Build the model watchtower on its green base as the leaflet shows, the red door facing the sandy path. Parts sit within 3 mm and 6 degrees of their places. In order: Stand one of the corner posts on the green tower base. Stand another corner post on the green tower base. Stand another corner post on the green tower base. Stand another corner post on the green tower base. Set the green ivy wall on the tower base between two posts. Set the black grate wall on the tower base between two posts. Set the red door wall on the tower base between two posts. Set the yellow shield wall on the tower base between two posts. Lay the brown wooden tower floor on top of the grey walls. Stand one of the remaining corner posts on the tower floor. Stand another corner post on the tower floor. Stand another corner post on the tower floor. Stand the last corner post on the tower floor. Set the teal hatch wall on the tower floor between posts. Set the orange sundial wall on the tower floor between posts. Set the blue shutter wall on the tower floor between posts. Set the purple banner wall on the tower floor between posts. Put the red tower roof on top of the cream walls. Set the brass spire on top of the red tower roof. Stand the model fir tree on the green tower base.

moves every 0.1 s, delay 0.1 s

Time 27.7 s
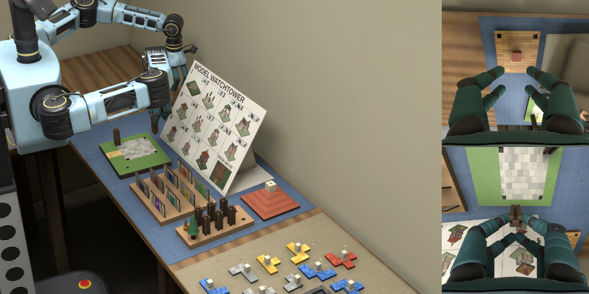C533 R445797751500600499454501589012t519487631i519515631m481506628r481494628e449731676 L457793804500600500553500415034t519525631i519475631m481475631r481525631e381724803

R478524528
R487524517t500510496i500483493m500492496r500508496
R494519508
R497512503i500484493m500493497r500507497
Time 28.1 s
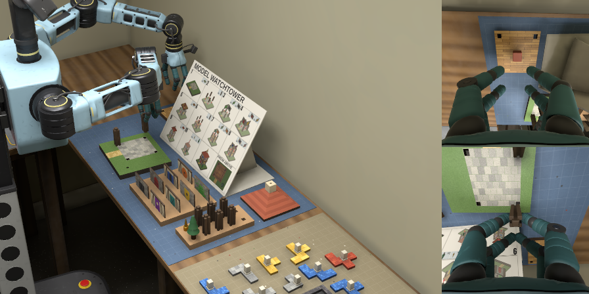C533 R436804762500600499454501589012t519487631i519515631m481506628r481494628e441736687 L457793804500600500553500415034t519525631i519475631m481475631r481525631e381724803

hold
hold
hold
hold
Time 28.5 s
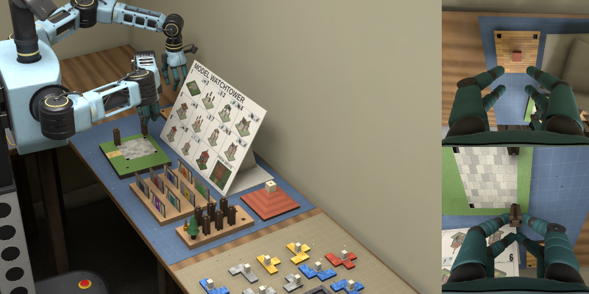C533 R435807764500600500454500589012t519487631i519515631m481506628r481494628e439737688 L457793804500600500553500415034t519525631i519475631m481475631r481525631e381724803

hold
hold
R500499497
R501499496
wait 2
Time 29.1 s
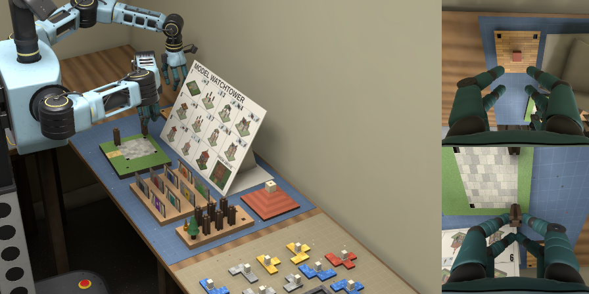C533 R436807763500600500454500589012t519487631i519515631m481506628r481494628e440737688 L457793804500600500553500415034t519525631i519475631m481475631r481525631e381724803

hold
hold
R499503498500501501500
R499506498501501502500
R499508498
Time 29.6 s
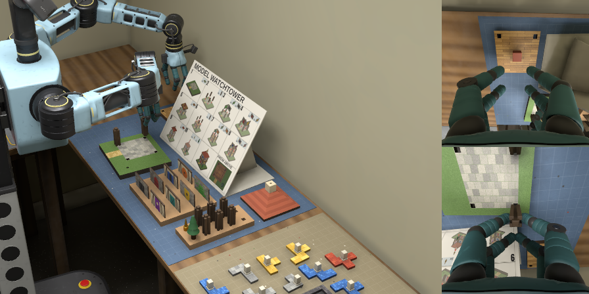C533 R436807763500600500454500589012t519487631i519515631m481506628r481494628e440737688 L457793804500600500553500415034t519525631i519475631m481475631r481525631e381724803

R499508498
R500508498
R500507498
R499505498
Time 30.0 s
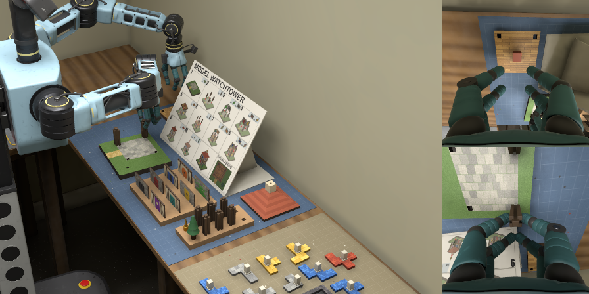C533 R436810763498600500454499589012t519487631i519515631m481506628r481494628e440739687 L457793804500600500553500415034t519525631i519475631m481475631r481525631e381724803

hold
hold
hold
Rt500507498i500488495m500495498r500505498
R500499499t500502499i500496498m500498499r500502499
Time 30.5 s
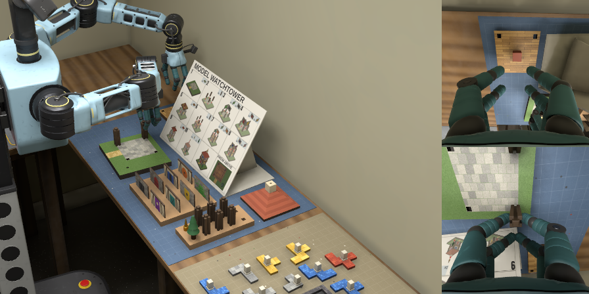C533 R436811763498600500455499589013t519486631i519515631m481506628r481494628e440739687 L457793804500600500553500415034t519525631i519475631m481475631r481525631e381724803

Rt500499500i500501500m500501500r500499500
Rt500497500i500503500m500503500r500497500
Rt500495500i500505500m500505500r500495500
Rt500494500i500506500m500509501r500491501
Rt500496500i500503500m500510502r500490502
Rm500508502r500492502
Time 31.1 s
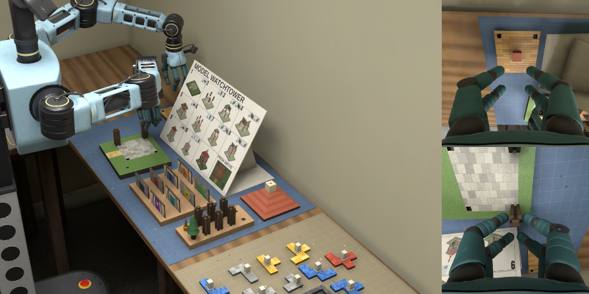C533 R436811763498600500455499589023t519481631i519520631m481511629r481489629e440739687 L457793804500600500553500415034t519525631i519475631m481475631r481525631e381724803

R499497498i500499500
R499486498m500503501r500497501
R500475498
R502470494
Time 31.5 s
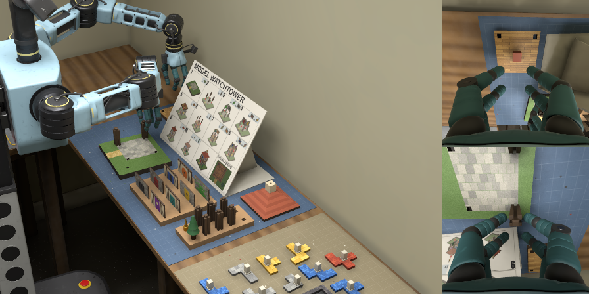C533 R436810763498600500454499589025t519479631i519521631m481519630r481481631e440739687 L457793804500600500553500415034t519525631i519475631m481475631r481525631e381724803

R506471488m500500501r500501500
R515477473t500504499i500494499m500494499r500506499
R524482458500499500500t500500501i500500501m500499500r500501500
R532486445t500505499i500493498m500492497r500507498
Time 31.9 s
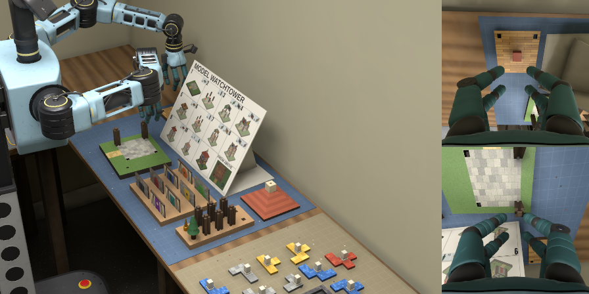C533 R437802760499600501454499589023t519480631i519519631m481519631r481482631e444734684 L457793804500600500553500415034t519525631i519475631m481475631r481525631e381724803

R537489437t500500501i500501501m500502501r500498501
R538491434499499500500m500503501r500497501
R539493433499499500500i500503501m500504501
R539495432499498500500t500499500
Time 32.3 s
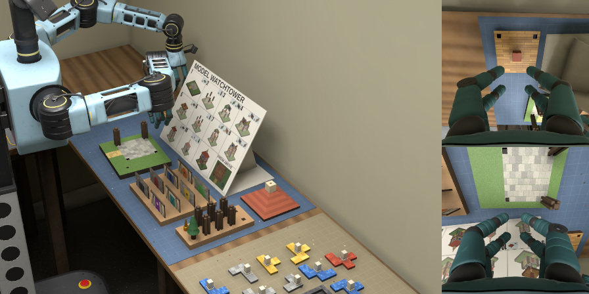C533 R448798744499600501454498589019t519482631i519517631m481517631r481483631e454731667 L457793804500600500553500415034t519525631i519475631m481475631r481525631e381724803

R539496432
R539497431499498500500
R539497432
R540498432499498500500
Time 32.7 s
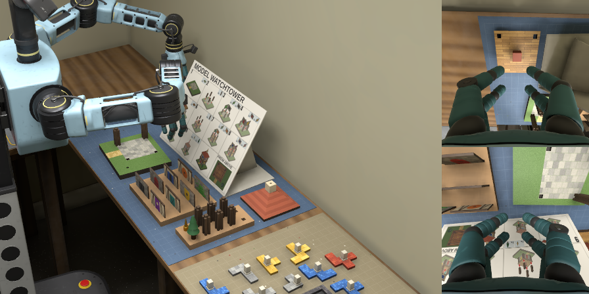C533 R460797724499600501452499588022t519481631i519519631m481519631r481481631e459729648 L457793804500600500553500415034t519525631i519475631m481475631r481525631e381724803

R540499432
R540499432499498500500e492497445
R539500432
R539500433
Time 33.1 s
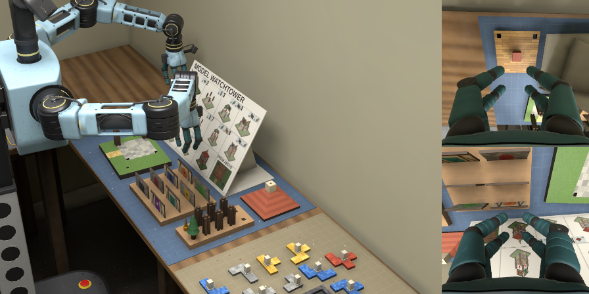C533 R473796704499600501451499587022t519481631i519519631m481519631r481481631e459729629 L457793804500600500553500415034t519525631i519475631m481475631r481525631e381724803

R539501433499499499500
R539502433499498499500
R539502433
R538504433
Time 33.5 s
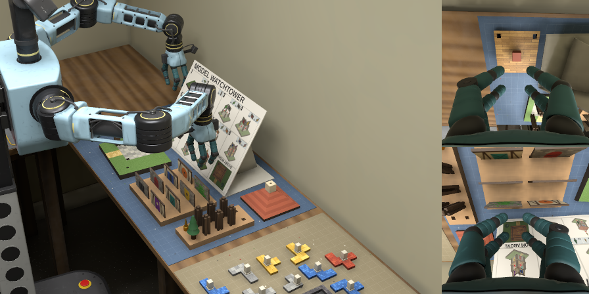C533 R486796684499600501449499586022t519481631i519519631m481519631r481481631e455729614 L457793803500600500553500415034t519525631i519475631m481475631r481525631e381724803

R538505434
R535507439
R530509447
R521511462
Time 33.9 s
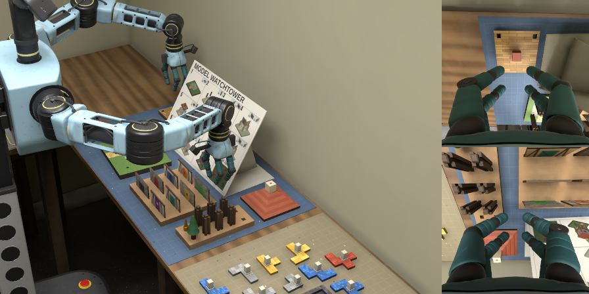C533 R498798665499600501448499586022t519481631i519519631m481519631r481481631e451731605 L457793803500600500553500415034t519525631i519475631m481475631r481525631e381724803

R513512476
R506510487
R503507494
hold
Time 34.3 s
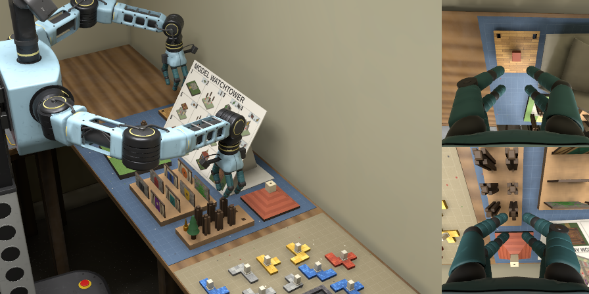C533 R504802655499600500449499586022t519481631i519519631m481519631r481481631e449733603 L457793803500600500553500415034t519525631i519475631m481475631r481525631e381724803

hold
hold
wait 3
R498499501
R498499502
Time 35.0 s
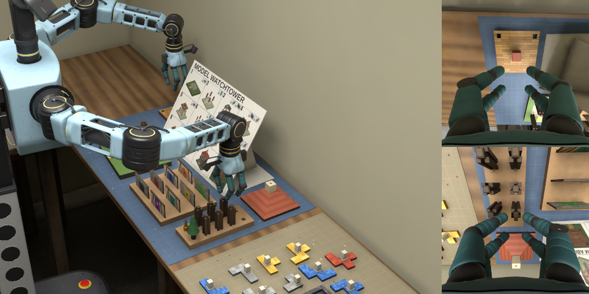C533 R504803654500600500449500586022t519481631i519519631m481519631r481481631e449733603 L457793803500600500553500415034t519525631i519475631m481475631r481525631e381724803

hold
hold
hold
hold
R499506500
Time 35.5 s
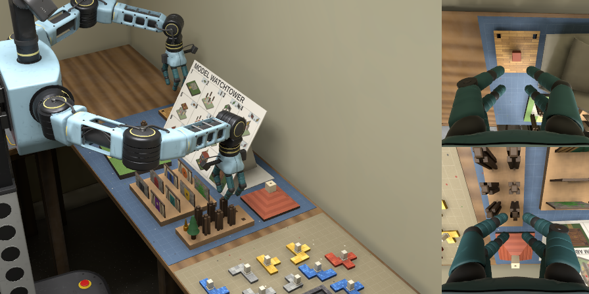C533 R504803655500600500449500586022t519481631i519519631m481519631r481481631e449733603 L457793803500600500553500415034t519525631i519475631m481475631r481525631e381724803

R499512501
R499517500e503503504
R499518500501499499500t500506500i500495500m500495500r500505500e503502503
R499513500
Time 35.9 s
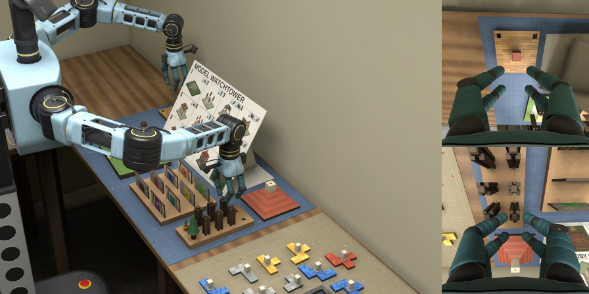C533 R504806655499600500449500586022t519481631i519519631m481519631r481481631e450734603 L457793803500600500553500415034t519525631i519475631m481475631r481525631e381724803

R499509500t500505500i500495500r500505500
R499504500500500500500t500504498i500494498m500495498r500506498
Rt500511495i500482492m500484493r500516493
Rt500517492i500474486m500477488r500523487
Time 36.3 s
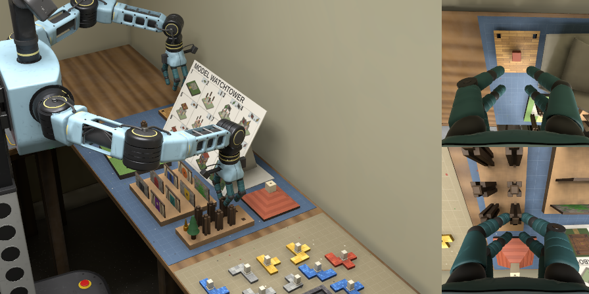C533 R504809655500600501448500585014t519486631i519516631m481512630r481488630e450734604 L457793803500600500553500415034t519525631i519475631m481475631r481525631e381724803

Rt500515493i500476488m500483491r500517490
Ri500477489m500487494r500513493
hold
R499498500
R498490501t500514494
R496481503
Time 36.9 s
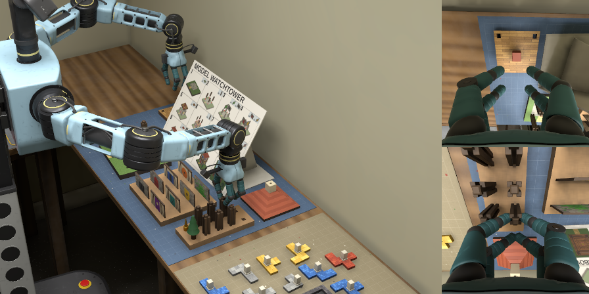C533 R504809655500600500448500585011t519487630i519514631m481506628r481495627e450734604 L457793803500600500553500415034t519525631i519475631m481475631r481525631e381724803

R489471509500497500500
R479466517500494500500i500478490m500489494r500512494
R468466528500488500500
R458470538500483500500t500513495i500479490r500511494
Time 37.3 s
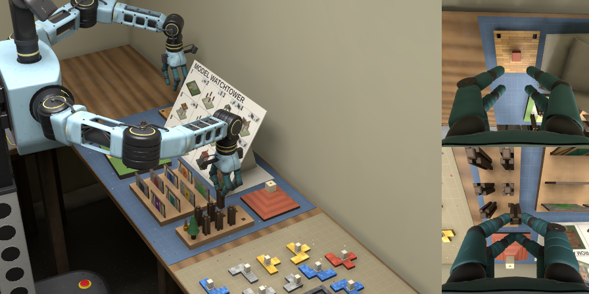C533 R501801658500600501445500584011t519487630i519515631m481506628r481494628e449732603 L457793803500600500553500415034t519525631i519475631m481475631r481525631e381724803

R451476545500477500500
R446482548500474500500
R444487549500470500500i500479491m500490495r500511495
R443490549500468501500t500512495i500480491e512492522
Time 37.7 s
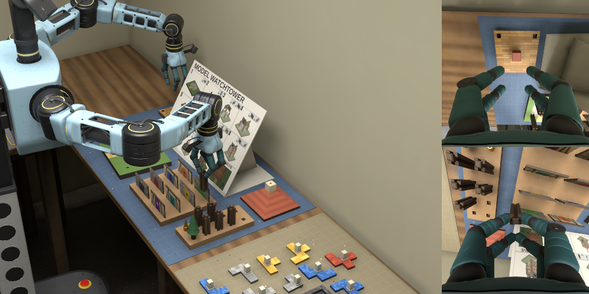C533 R487794671501600500428500569012t519487630i519515631m481506628r481494628e449730603 L457793803500600500553500415034t519525631i519475631m481475631r481525631e381724803

R443493550500466501500
R443495551500464501500
R443498551500463501500m500491495r500510495
R443499551500463501500t500511496i500481492m500492496
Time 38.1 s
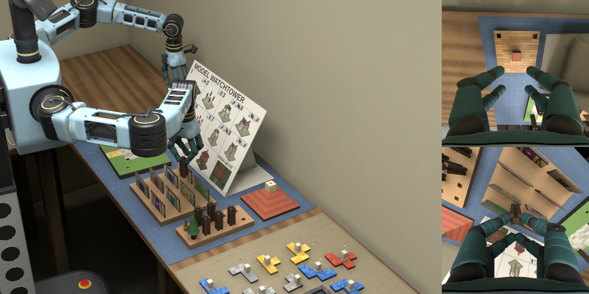C533 R470792686501600500408501540012t519487630i519515631m481506628r481494628e453728610 L457793803500600500553500415034t519525631i519475631m481475631r481525631e381724803

R443501550500463501500r500509496
R443502550501464501500e514498550
R443504550501465501500e512499554
R444506550501466501500e509500558
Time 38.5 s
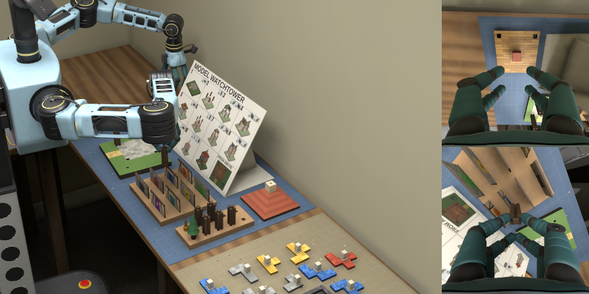C533 R453792701500600500400500503012t519486631i519514631m481506628r481494628e458727623 L457793804500600500553500415034t519525631i519475631m481475631r481525631e381724803

R444508550501468500500e505502563
R444510550501471500500t500511496i500482493m500493497r500508496e501503564
R444513549501474500500
R445515548500478501500i500483492
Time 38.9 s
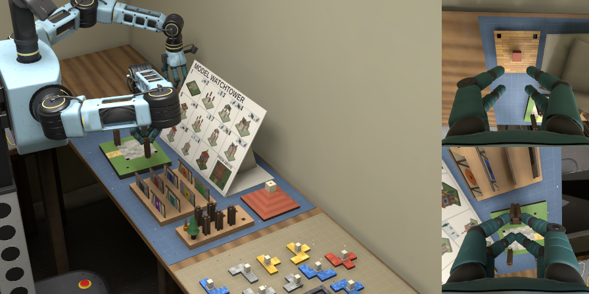C533 R436795716500600500404500470012t519486631i519515631m481506628r481494628e460727642 L457793804500600500553500415034t519525631i519475631m481475631r481525631e381724803

R451518543500485501500t500510496r500507496
R458521536501491501500
R470522525i500484493m500494497r500506497
R481521515
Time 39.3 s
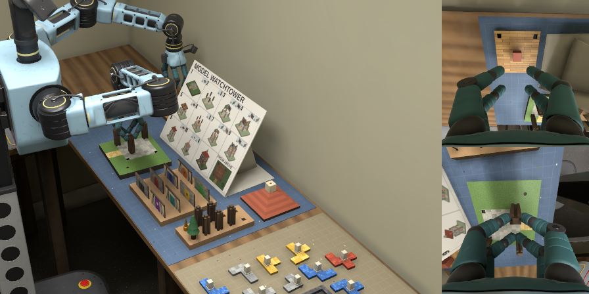C533 R422800728500600499411499455012t519486631i519514631m481506628r481494628e456729661 L457793804500600500553500415034t519525631i519475631m481475631r481525631e381724803

R490516507i500483493m500493497r500507497
R495510503
R498505501
hold
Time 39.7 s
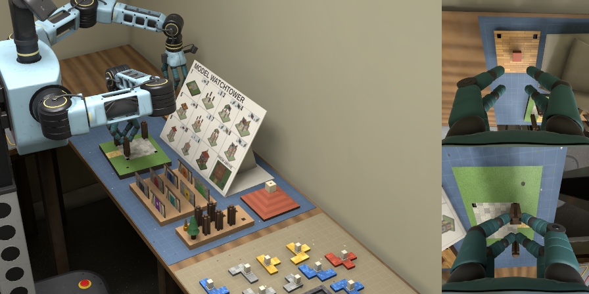C533 R418805731500600500411500454012t519486631i519514631m481506628r481494628e455733666 L457793804500600500553500415034t519525631i519475631m481475631r481525631e381724803

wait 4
R500500498
R500500497
hold
hold
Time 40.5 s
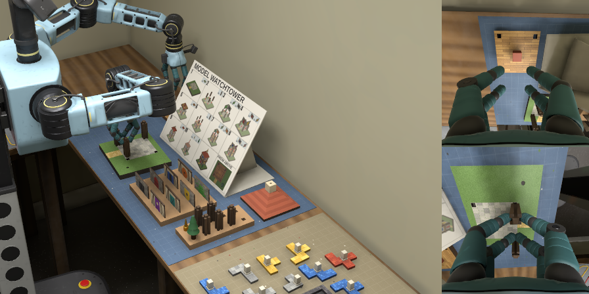C533 R418805731500600500411500455012t519486631i519515631m481506628r481494628e455733666 L457793804500600500553500415034t519525631i519475631m481475631r481525631e381724803

hold
hold
R500502499
R501505499499500500500
R501507499
